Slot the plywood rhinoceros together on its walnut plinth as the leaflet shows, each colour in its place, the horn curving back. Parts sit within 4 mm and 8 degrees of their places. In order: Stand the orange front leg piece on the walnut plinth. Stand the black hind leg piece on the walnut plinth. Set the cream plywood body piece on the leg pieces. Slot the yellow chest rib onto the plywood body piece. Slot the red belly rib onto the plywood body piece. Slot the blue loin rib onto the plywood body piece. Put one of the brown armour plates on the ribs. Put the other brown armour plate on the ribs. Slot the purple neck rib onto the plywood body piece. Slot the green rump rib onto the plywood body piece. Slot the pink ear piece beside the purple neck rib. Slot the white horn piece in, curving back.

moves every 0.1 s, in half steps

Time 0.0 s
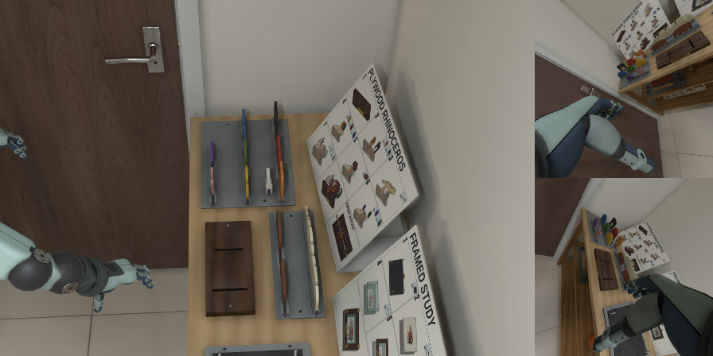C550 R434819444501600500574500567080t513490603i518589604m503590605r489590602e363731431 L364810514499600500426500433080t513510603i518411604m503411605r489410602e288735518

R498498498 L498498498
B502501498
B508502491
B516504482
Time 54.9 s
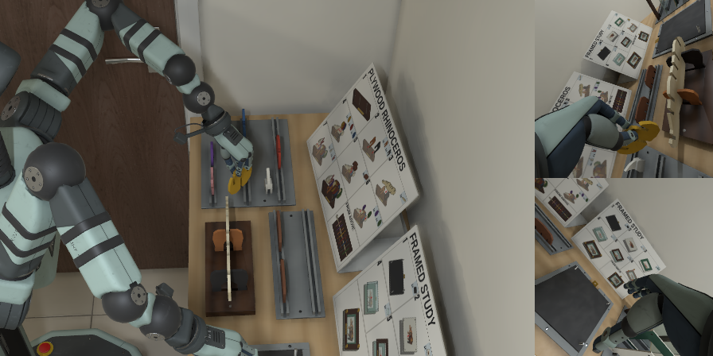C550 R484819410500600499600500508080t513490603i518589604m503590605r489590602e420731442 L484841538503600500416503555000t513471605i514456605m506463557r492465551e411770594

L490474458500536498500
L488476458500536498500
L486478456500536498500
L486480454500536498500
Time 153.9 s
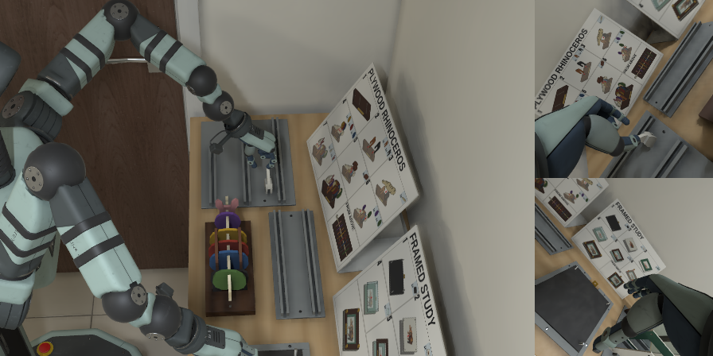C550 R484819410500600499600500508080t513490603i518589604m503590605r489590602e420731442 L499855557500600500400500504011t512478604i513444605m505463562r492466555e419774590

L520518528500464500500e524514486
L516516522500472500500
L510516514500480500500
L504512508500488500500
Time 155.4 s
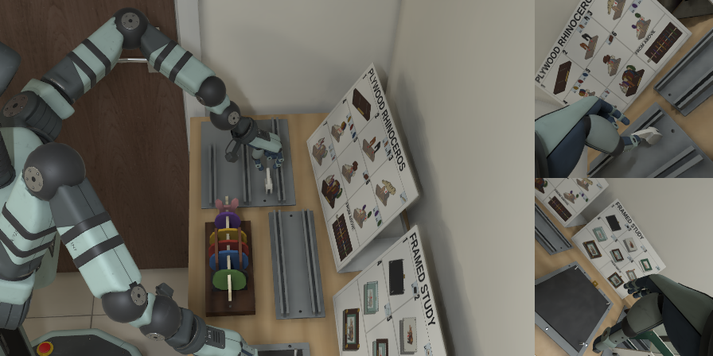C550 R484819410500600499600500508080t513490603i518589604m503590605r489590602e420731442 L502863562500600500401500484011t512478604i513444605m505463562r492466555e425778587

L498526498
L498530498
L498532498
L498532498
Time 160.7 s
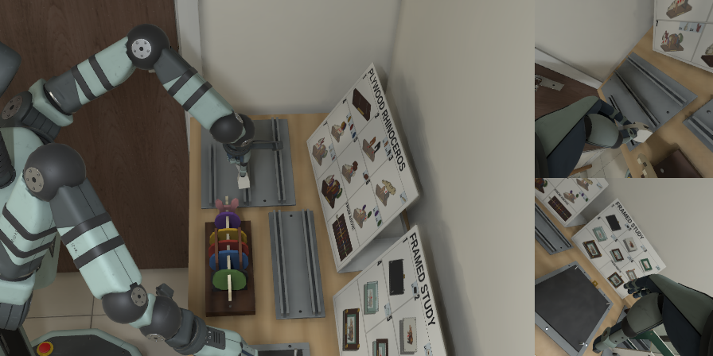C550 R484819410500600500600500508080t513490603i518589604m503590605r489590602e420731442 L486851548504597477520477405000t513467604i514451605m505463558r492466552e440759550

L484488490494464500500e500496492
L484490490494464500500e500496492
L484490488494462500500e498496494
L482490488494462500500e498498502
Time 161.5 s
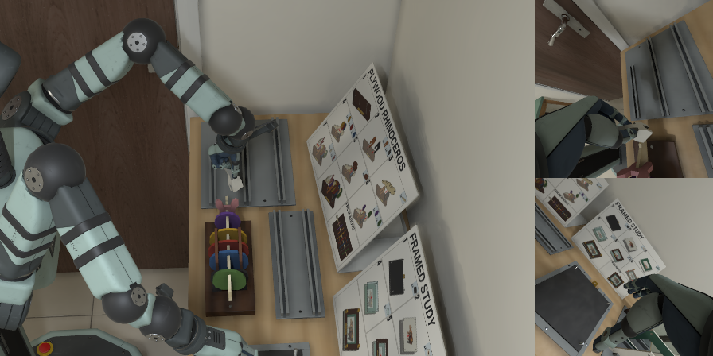C550 R484819410500600500600500508080t513490603i518589604m503590605r489590602e420731442 L481847543519595476567470432000t513467604i514451605m505463558r492466552e438756551

L482492488496464496500
L482492486494462496500
L482494488496462496500
L482496488496462496500
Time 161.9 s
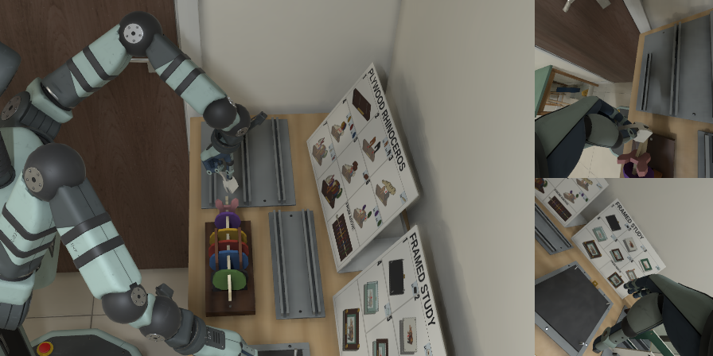C550 R484819410500600500600500508080t513490603i518589604m503590605r489590602e420731442 L478846541528594480582466454000t513467604i514451605m505463558r492466552e436756557

L482494488496462496500
L482492486498462496500
L482494486498462496500
L482496486498462494500
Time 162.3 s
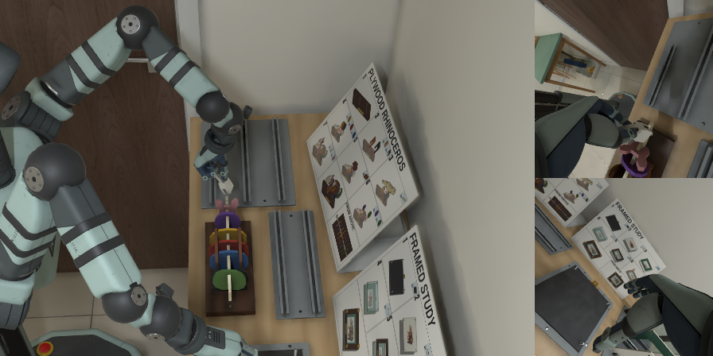C550 R484819410500600500600500508080t513490603i518589604m503590605r489590602e420731442 L475845538536593488590462480000t513467604i514451605m505463558r492466552e434757563

L486500490498464494500
L488506492498464496500
L492512494498470498500
L496516496498480498500
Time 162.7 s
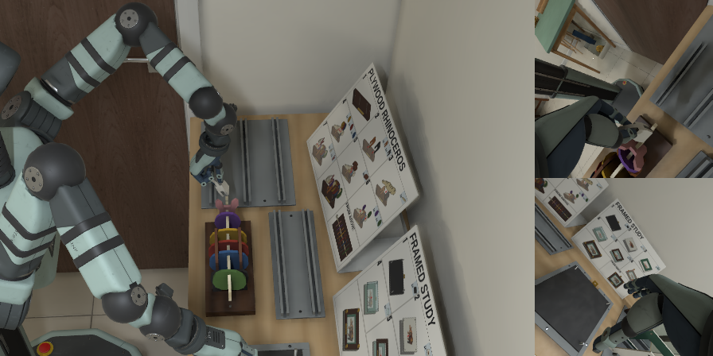C550 R484819410500600500600500508080t513490603i518589604m503590605r489590602e420731442 L473846537541591497591459503000t513467604i514451605m505463558r492466552e432760568

L498516498500488498500
L496512500500494498500
L496506500
hold
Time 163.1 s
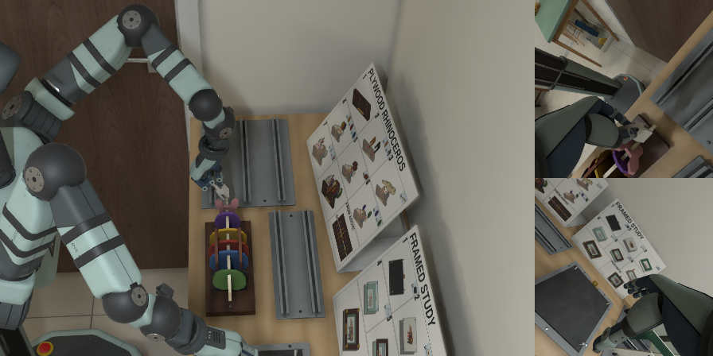C550 R484819410500600500600500508080t513490603i518589604m503590605r489590602e420731442 L473849537542591499590458509000t513467604i514451605m505463558r492466552e433762570

L498500498
hold
hold
L498498500
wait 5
L498500502
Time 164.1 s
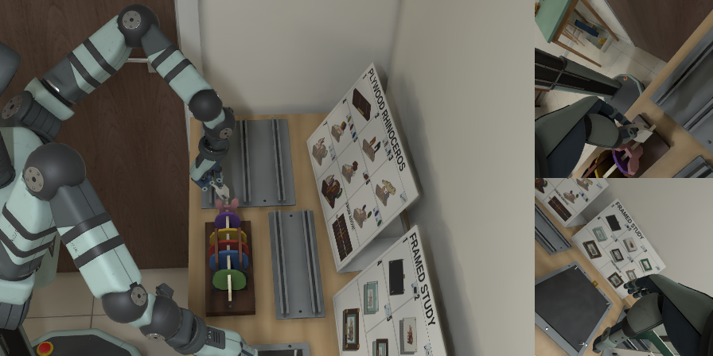C550 R484819410500600500600500508080t513490603i518589604m503590605r489590602e420731442 L473849536542591499590458509000t513467604i514451605m505463558r492466552e433762570

hold
hold
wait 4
L498504500498500502500
L500510502494502506500
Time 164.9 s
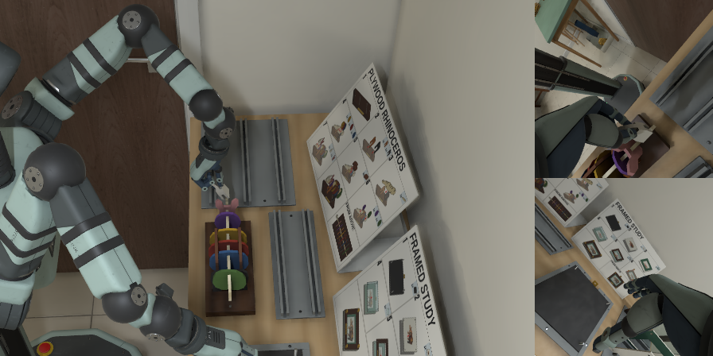C550 R484819410500600500600500508080t513490603i518589604m503590605r489590602e420731442 L473850537542591499591458509000t513467604i514451605m505463558r492466552e433763570

L500512504490502506500
L500514504492502506500
L498512502496500504500
L498508500
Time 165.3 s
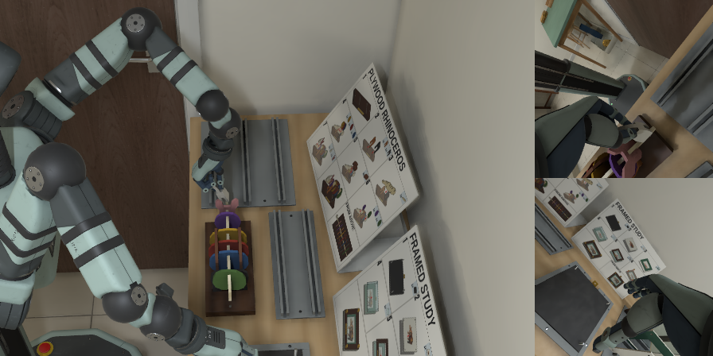C550 R485819410500600499600500508080t513490603i518589604m503590605r489590602e420731442 L473853537538592493592463510000t513467604i514451605m505463558r492466552e434765571

L500504498
L502500500500500502500
L508498500500502512500
L514496502498502522500
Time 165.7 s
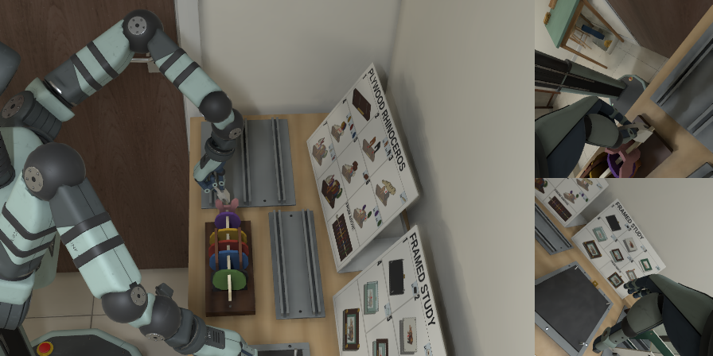C550 R484819410500600499600500508080t513490603i518589604m503590605r489590602e420731442 L474853537534594493594466510000t513467604i514451605m505463558r492466552e436765568

L516496500498502532500
L516496500498502536500
L516498498498502536500e546520376
L516498498498502532500e538530370
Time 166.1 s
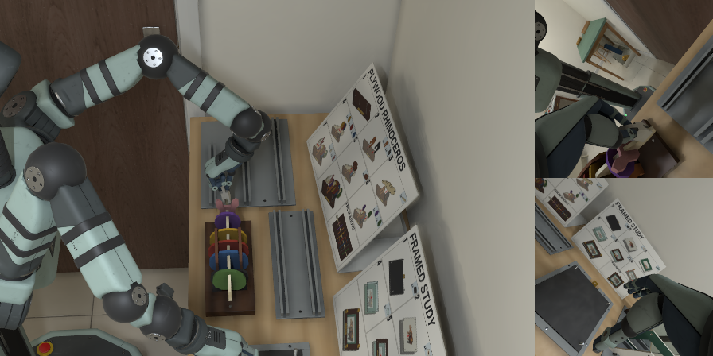C550 R485819410500600499600500508080t513490603i518589604m503590605r489590602e420731442 L477853538509599490599492509000t513467604i514451605m505463558r492466552e445768548

L512498496502502524500e526538392
L506500494504500518500e516540424
L498502496506500510500
L494504498
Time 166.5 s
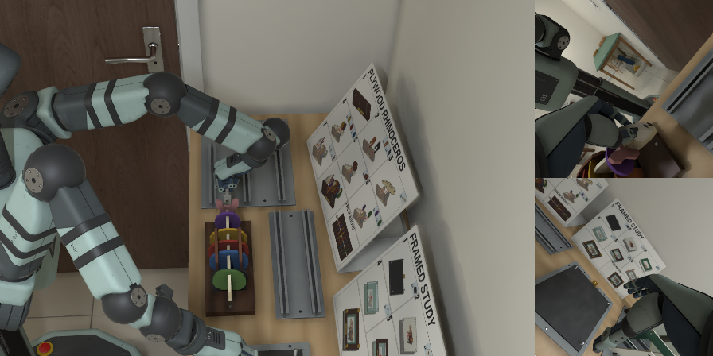C550 R484819410500600500600500508080t513490603i518589604m503590605r489590602e419731442 L479853537495600493599506509000t513467604i514451605m505463558r492466552e449774532

L492504500504500500500
L494502500
hold
hold
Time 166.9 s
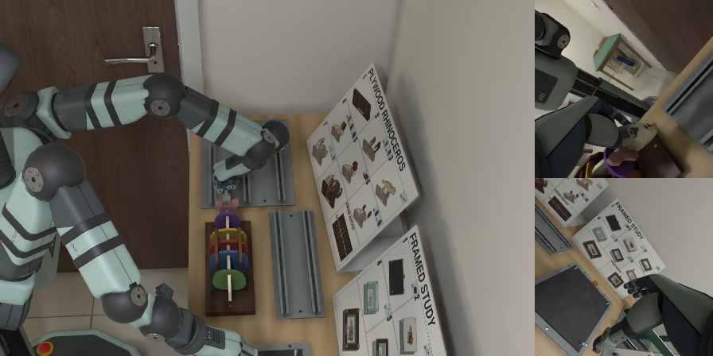C550 R484819410500600500600500508080t513490603i518589604m503590605r489590602e419731442 L478854537495600494599506509000t513467604i514451605m505463558r492466552e449774531

hold
L496500502
L496502502
L496506500
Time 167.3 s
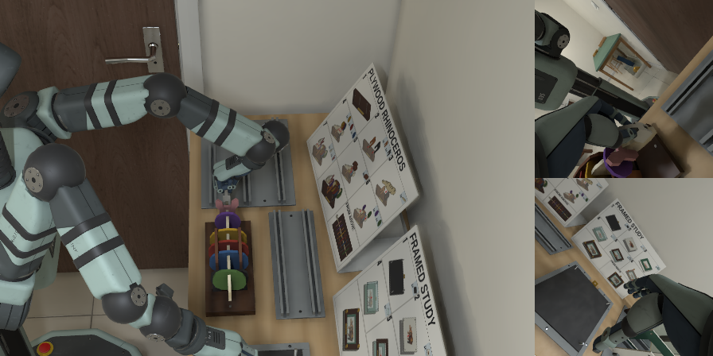C550 R484819410500600500600500508080t513490603i518589604m503590605r489590602e419731442 L478854537495600494599506509000t513467604i514451605m505463558r492466552e449775531

L498508500
L498510500
L498510500
L496506500
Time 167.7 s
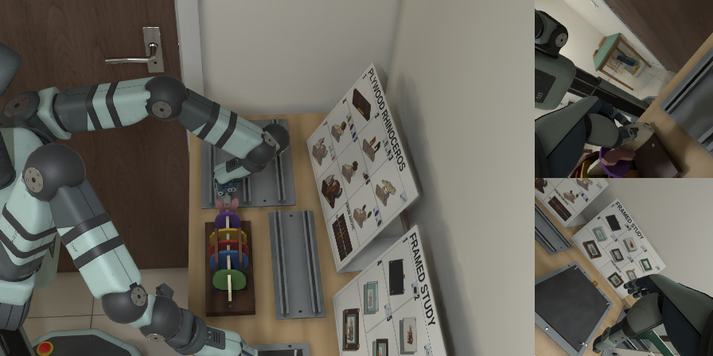C550 R484819410500600500600500508080t513490603i518589604m503590605r489590602e419731442 L478856537495600494599506509000t513467604i514451605m505463558r492466552e450776532

L496502500
hold
hold
hold
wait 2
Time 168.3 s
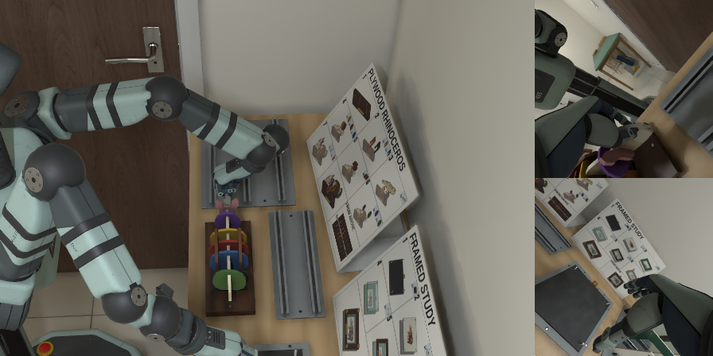C550 R484819410500600500600500508080t513490603i518589604m503590605r489590602e419731442 L478857537495600494599506509000t513467604i514451605m505463558r492466552e450777532

Lt501498499i500503499
Lt500501500i500501500
Li500499500
hold
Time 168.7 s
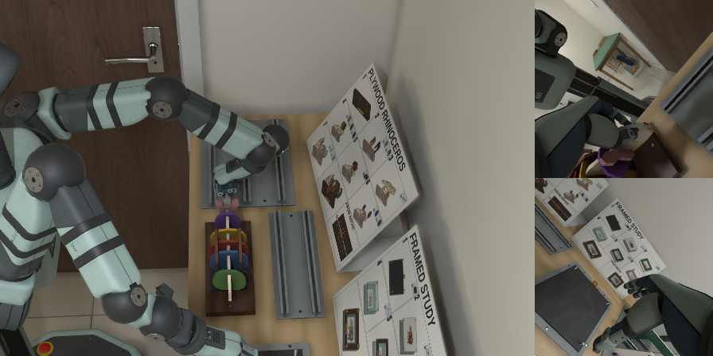C550 R484819410500600500600500508080t513490603i518589604m503590605r489590602e419731442 L478857537495600494599506509000t513469605i514451605m505463558r492466552e450777532

L498498500t500501500i500498500
Li500498500
Lt500505500i500495500
Lt500509500i499492500m500500502r500500502
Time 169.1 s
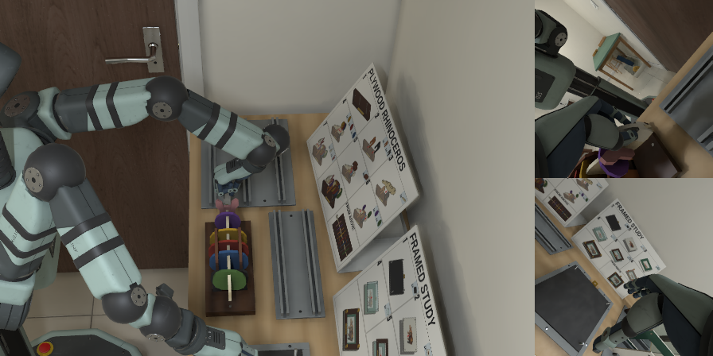C550 R484819410500600500600500508080t513490603i518589604m503590605r489590602e419731442 L478857536495600494599506509004t513471605i514447605m505463558r492466552e450777531

Lt500512500i499490500
L496498502t500502500i499500500r500500503
L496492500t500502500i500499500m500500502
L496486500t500503500i500497500
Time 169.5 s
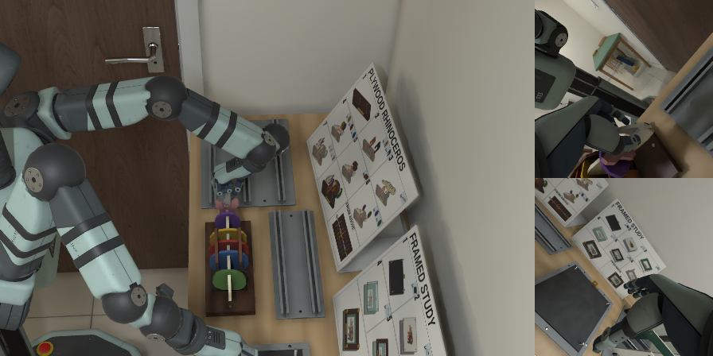C550 R484819410500600500600500508080t513490603i518589604m503590605r489590602e419731442 L478856537495600494599506509012t513478605i513442605m505463561r492466555e450776532

L496476500t500508500i500492500
L496466500t500510500i500490500m500500501
L496458502t500511500i500489500
L494452506t500512500i500489500
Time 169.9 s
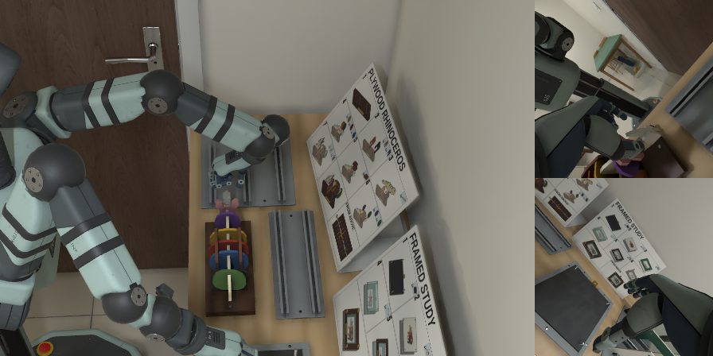C550 R484819410500600500600500508080t513490603i518589604m503590605r489590602e419731442 L478848537495600494599505509030t513489605i513430606m505463562r492466555e448772530

L490448512t500512500i500489500
L488444520t500512500i500489500
L484440530t500511500i500489499
L482440534t500511499i500491498
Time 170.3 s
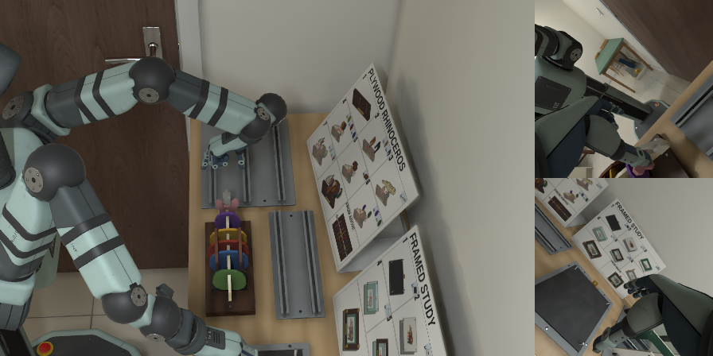C550 R484819410500600500600500508080t513490603i518589604m503590605r489590602e419731442 L476836542495600494599505509053t512505605i513415605m505463562r492466555e444763530

L484444534t500508498
L486454528
L488468520
L492482512
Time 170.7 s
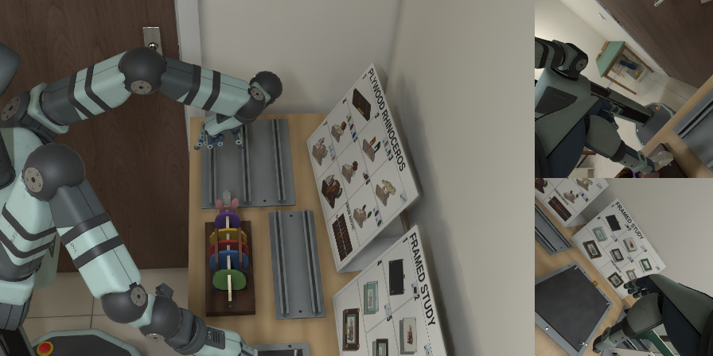C550 R484819410500600500600500508080t513490603i518589604m503590605r489590602e419731442 L474827547495600494599505509060t513511603i513413604m505463562r492466555e441756529

L496492506
hold
hold
hold
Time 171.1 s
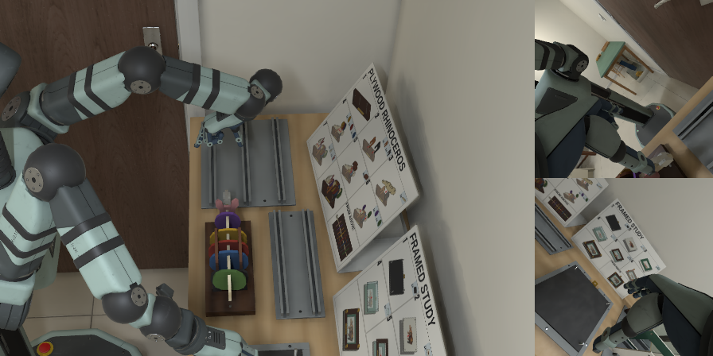C550 R485819410500600500600500508080t513490603i518589604m503590605r489590602e420731442 L474827547495600494599506509060t512511603i513413604m505463562r492466555e440756529

hold
hold
hold
hold
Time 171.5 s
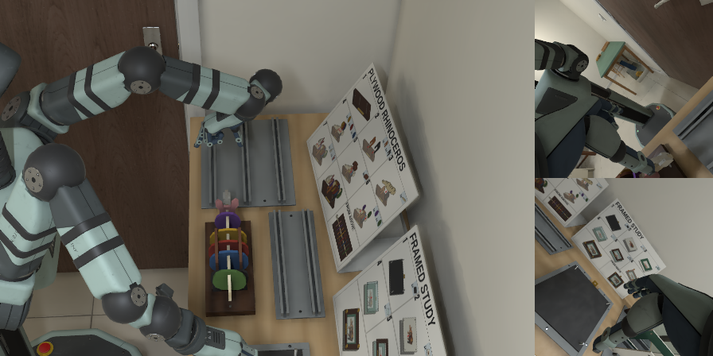C550 R484819410500600500600500508080t513490603i518589604m503590605r489590602e419731442 L474827547495600494599506509060t512511603i513413604m505463562r492466555e440756529

hold
hold
hold
hold
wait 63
done
